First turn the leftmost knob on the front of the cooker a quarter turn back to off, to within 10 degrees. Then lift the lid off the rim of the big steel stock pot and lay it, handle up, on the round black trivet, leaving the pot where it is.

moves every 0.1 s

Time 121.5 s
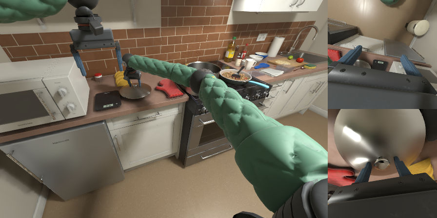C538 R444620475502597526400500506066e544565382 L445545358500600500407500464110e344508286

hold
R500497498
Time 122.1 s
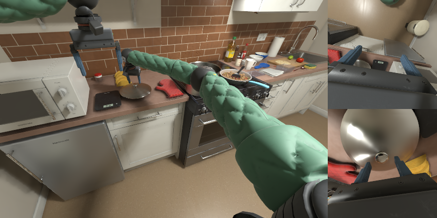C538 R444611475502597526400500506066e544562382 L446545358500600500407500464110e344508285

R502458492e492484500
R504458486e499483500
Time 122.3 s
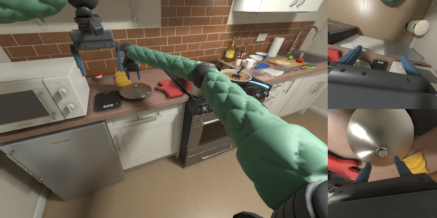C538 R444603473502597526400500506066e545558383 L446545358500600500407500464110e345509285

R505460481e504485500
R505468478
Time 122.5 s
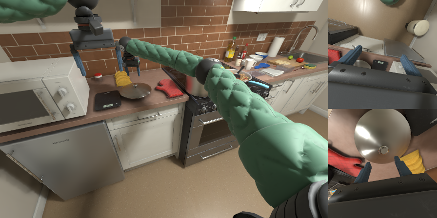C538 R445596470502596526400500506066e549553383 L445545358500600500407500464110e345508286

R504476481
R503485487
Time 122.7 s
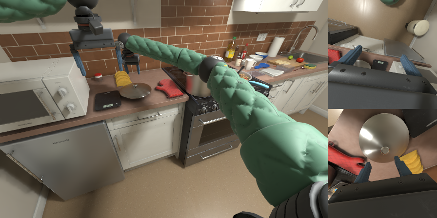C538 R446590465501596526400500506066e552551383 L445545358500600500407500464110e344508286

R501493493
hold
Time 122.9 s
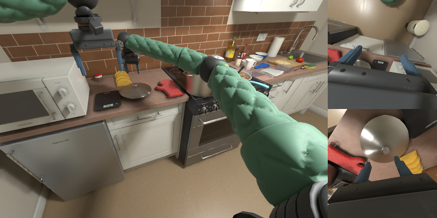C538 R446589464502597526400500506066e553551383 L445545358500600500407500464110e344508286

hold
hold
hold
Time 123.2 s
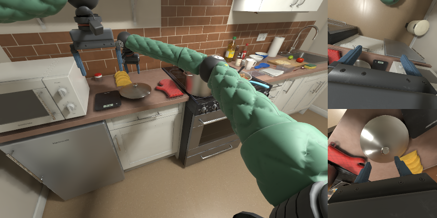C538 R446589464502597526400500506066e553551383 L445545358500600500407500464110e345508286

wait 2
R501498499
hold
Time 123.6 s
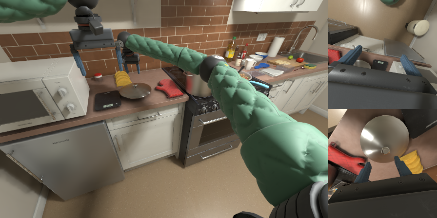C538 R446589464502597526400500506066e553551383 L445545358500600500407500464110e344508286

hold
hold
hold
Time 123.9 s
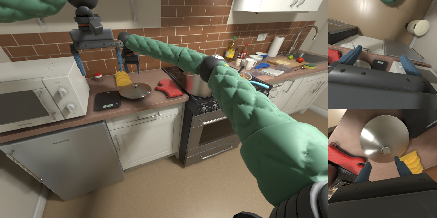C538 R446589464502597526400500506066e553551383 L445545358500600500407500464110e344508286

hold
hold
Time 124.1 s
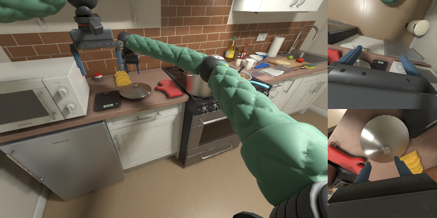C538 R446589464502597526400500506066e553551383 L445545358500600500407500464110e344508286

hold
hold
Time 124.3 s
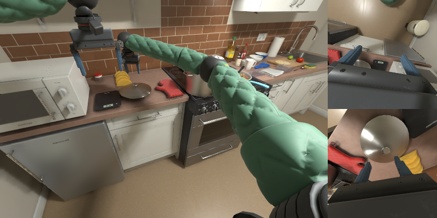C538 R446589464502597526400500506066e553551383 L445545358500600500407500464110e344508286

done
